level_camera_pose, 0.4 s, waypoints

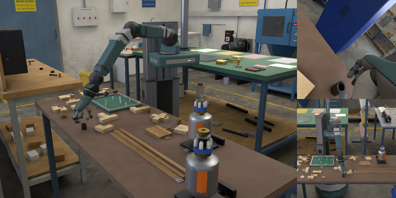R -345 531 1340, -1 100 1, -66 0 -75, 22, tips 17 21 106, 17 73 108, 6 44 75. Base. Camera 569, -1 29 96, 100 2 0
R414633585499600501434500425022t500500500i500500500m500500500 B500500500

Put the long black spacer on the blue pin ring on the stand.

R414638585499600501434500425022m500499500
